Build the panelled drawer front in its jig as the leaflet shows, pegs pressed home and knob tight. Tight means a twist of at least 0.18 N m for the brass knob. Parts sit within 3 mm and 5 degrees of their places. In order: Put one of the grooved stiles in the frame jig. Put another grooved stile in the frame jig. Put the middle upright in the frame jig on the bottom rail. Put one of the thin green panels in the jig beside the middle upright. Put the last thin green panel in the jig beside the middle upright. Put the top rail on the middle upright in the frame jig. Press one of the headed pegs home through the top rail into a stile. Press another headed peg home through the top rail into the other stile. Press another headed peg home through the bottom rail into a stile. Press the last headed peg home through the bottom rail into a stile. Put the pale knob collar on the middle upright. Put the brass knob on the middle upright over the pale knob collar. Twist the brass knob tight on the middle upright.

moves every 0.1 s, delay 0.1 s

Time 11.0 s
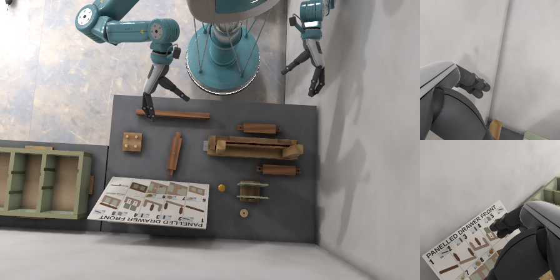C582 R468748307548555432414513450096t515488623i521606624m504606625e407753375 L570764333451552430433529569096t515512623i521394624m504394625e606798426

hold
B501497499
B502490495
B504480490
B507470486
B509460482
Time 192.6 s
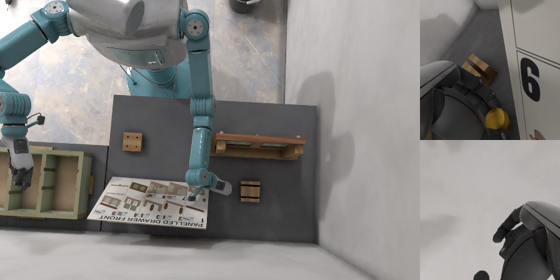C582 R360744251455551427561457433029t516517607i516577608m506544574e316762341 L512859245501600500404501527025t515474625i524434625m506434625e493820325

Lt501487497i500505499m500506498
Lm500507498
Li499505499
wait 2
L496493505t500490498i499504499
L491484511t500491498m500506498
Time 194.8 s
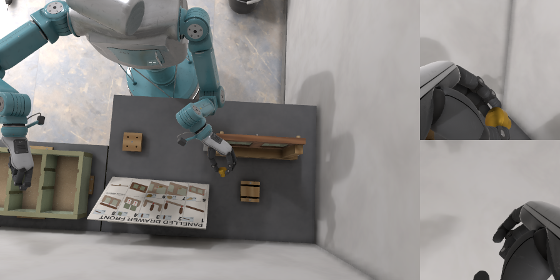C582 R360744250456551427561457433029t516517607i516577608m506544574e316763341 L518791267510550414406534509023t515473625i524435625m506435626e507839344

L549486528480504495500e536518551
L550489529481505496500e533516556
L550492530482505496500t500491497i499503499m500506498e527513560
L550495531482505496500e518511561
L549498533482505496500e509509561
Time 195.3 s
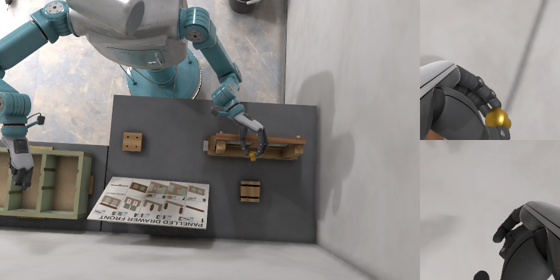C582 R360744250456551427561457433029t516517607i516577608m506544574e316762341 L544784282503518402410543505023t515473624i523434625m506435626e522846373

L546506536482505497500t500490498i500504499e500509560
L540514538483505498500e491508557
L527526539487504500500t500488498e479508553
L512536537492503502500t501487497i499504499m500507498e470507549
L495544531497502504500t501486496i499505498m500508497e463507543
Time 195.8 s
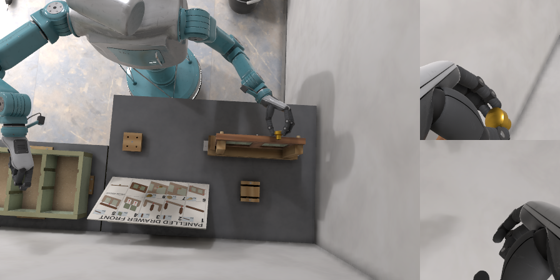C582 R360743251456551427561457433029t516517607i516577608m506544574e316762341 L560793301495493400411545501023t515473625i524435625m506435626e516850403

L483548524501501505500i499505499e460505538
L476548519504501505500e458503533
L474547516505502505500
L476543509504502505500
L480538500504501504500
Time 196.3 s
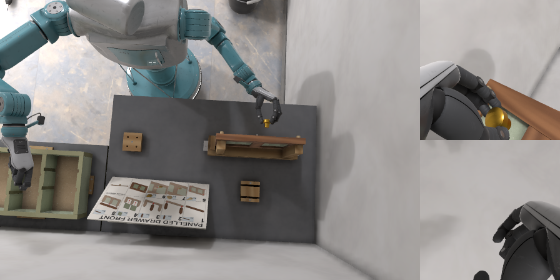C582 R360744251455551427561457433029t516517607i516577608m506544574e316763341 L550816311493497400407537505023t515473624i524435625m506435626e495851419

L488523490
L495508485501501501500
L499501488
hold
hold
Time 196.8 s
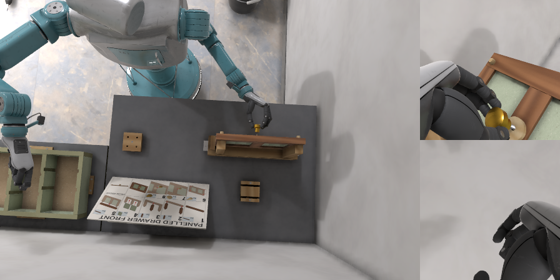C582 R360744250455551427561457433029t516517607i516577608m506544574e316763341 L546824307493500400406534507023t515473624i524435625m506435626e492853416

hold
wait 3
L501500500
hold
hold
hold
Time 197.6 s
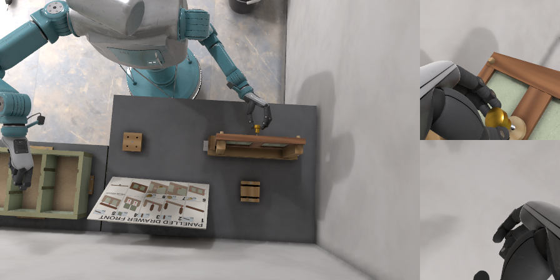C582 R360744251455551427561457433029t516517607i516577608m506544574e316763341 L546824307492500400406534507023t515473624i524435625m506435626e492853416

L499499499500498500500
L497499498500496500500
L497499496500496501500
L498499495
L499500495e502501496
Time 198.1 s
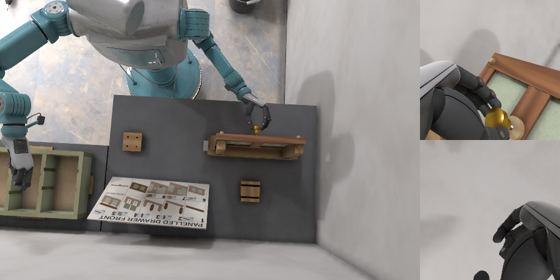C582 R360744250455551427561457433029t516517607i516577608m506544574e316763341 L545823305497500400406534503023t515473624i524435625m506435626e488854412

L500500495e505500497
L500500494e504501496
L500500494e503501495
L500500494e502501496
L500500495e501501495
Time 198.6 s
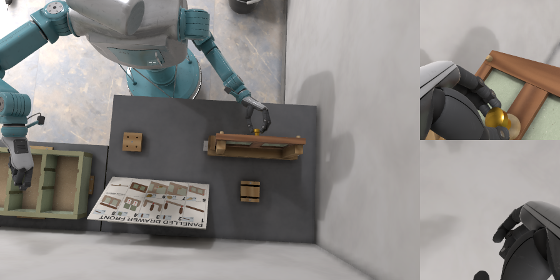C582 R360744251455551427561457433029t516517607i516577608m506544574e316762341 L545824302497500400406534503023t515473624i523435625m506435625e489855410

L500500500
hold
hold
hold
hold
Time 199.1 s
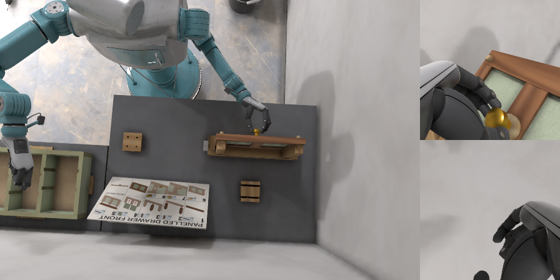C582 R360744251455551427561457433029t516517607i516577608m506544574e316762341 L545824302497500400406534503023t515473624i524435625m506435626e489855410

hold
L500500500500500488500
L500500500500500475500
L500500500499500462500
L500500500498500452500
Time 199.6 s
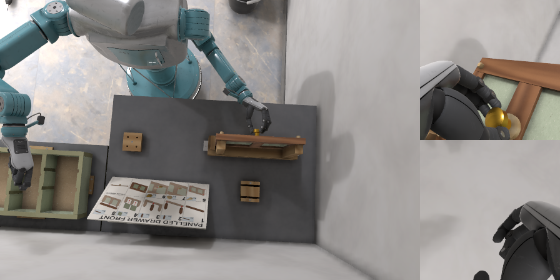C582 R360744251455551427561457433029t516517607i516577608m506544574e316762341 L545824303497500400421562502023t515473624i523435625m506435626e490855409

L500500499498500446500
L500501499498500445500e524501482
L500501500498500445500
L500501500499500446500
L500500499499500446500
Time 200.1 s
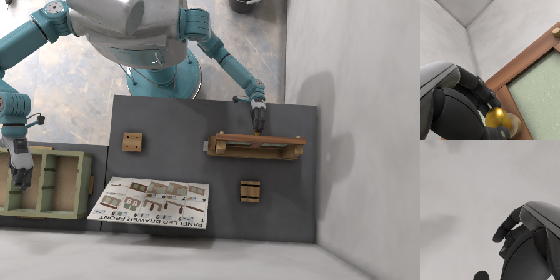C582 R360744251456551427561457433029t516517607i516577608m506544574e316762341 L545824302498499400508600499023t516473624i523435625m506435626e504854401

L500500499499500445500e542488492
L501501500499500445500
L501501500499500445500
L501500500499500445500
L501500499499500446500e531481504
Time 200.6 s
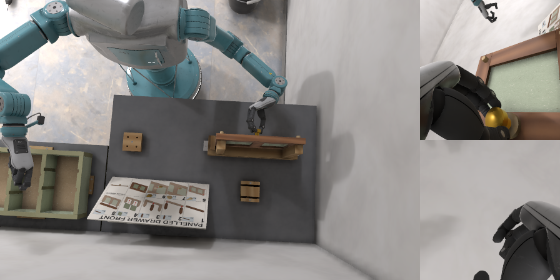C582 R360744251456551427561457433029t516517607i516577608m506544574e316762341 L545824303497499400589546497023t516473624i523435625m506435626e524846400

L501500499499500446500
L501500499499500446500
L501500500499500445500
L501500500499499446500e515484513
L501500499498499446500
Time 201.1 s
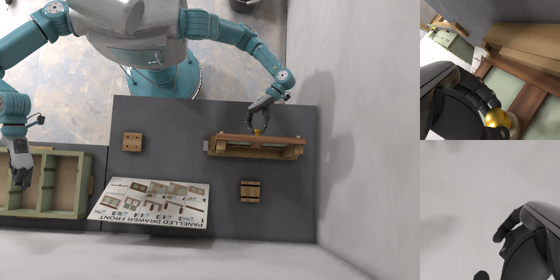C582 R360744251455551427561457433029t516517607i516577608m506544574e316762341 L546824302496500400587451497023t516473624i523435625m506435625e536837405

L501500499498500446500
L501500500498500445500
L500500500498499447500t499490498i500504499m500505499
L500500500499499457500t500497500i500501500m500502500
L500499500499500469500t500501500i500499500m500499500
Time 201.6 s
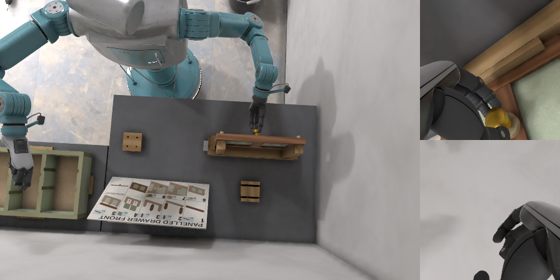C582 R360744251455551427561457433029t516517607i516577608m506544574e316762341 L546824302496500400511401499024t515474625i524435625m506435626e539830412

L500499500499500483500i500498500
Lt500501500i500498500m500498500
Lt500502500i500498500m500498500
Lt500505500i499496500m500494500
L501501499500500502500t500504500i500496500m500494499
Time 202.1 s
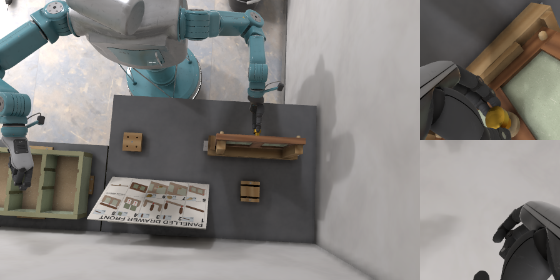C582 R360744251455551427561457433029t516517607i516577608m506544574e316762341 L546823302496500400496400500030t516476625i524431626m506431626e539830413

L501501500501500510500m500496500
L500501500501500522500m500499500
L500501500502500536500
L500500500502500548500
L500500500502500554500
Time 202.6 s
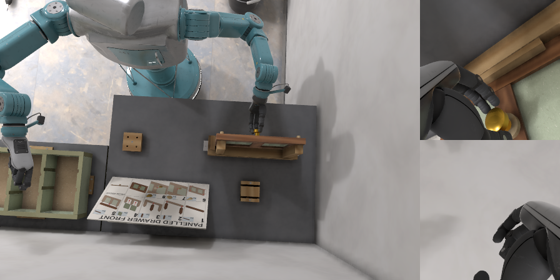C582 R360744251455551427561457433029t516517607i516577608m506544574e316762341 L546824302496501400544410498036t516479624i524428626m506427626e539832410

L500500500502500555500
L500500500502500554500
L500500500502500554500e485518484
L499500500501501555500
L499500500501501555500
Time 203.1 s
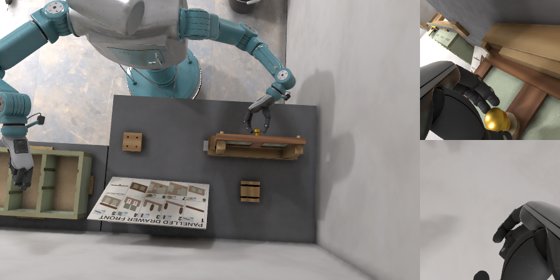C582 R360744251455551427561457433029t516517607i516577608m506544574e316762341 L546824302496500400599490496036t516479625i524428626m506427626e532840402

L500500500502500554500
L500500500502500554500
L499500500502500554500
L499500500502500554500e463520497
L499500500502500554500
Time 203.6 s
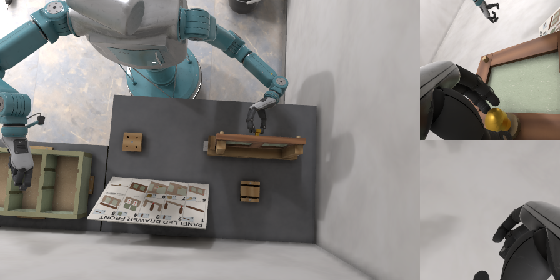C582 R360744251455551427561457433029t516517607i516577608m506544574e316762341 L546824302496500400554584498036t516479625i524428626m506427626e518850399

L499500500502500555500
L499500500502500555500
L500500500502499554500
L500500500502499554500
L500500501501500553500t499497500i500503500m500503500
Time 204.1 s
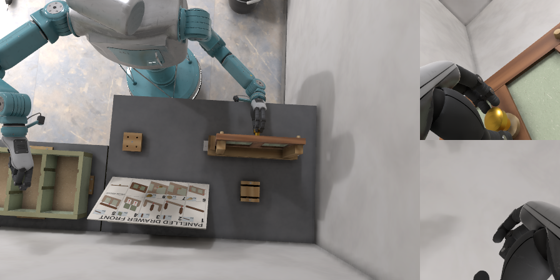C582 R360744251455551427561457433029t516517607i516577608m506544574e316762341 L545824302496500400458591502036t516479625i524428626m506427626e498855404

L500500501501500544500t499494500i500506500m500506500
L500500500501499533500
L500500500501499518500t500495500i500506500m500506500
Lt501500500i500506500m500506500
L500500500500500501500t501498499i500502499m500502499
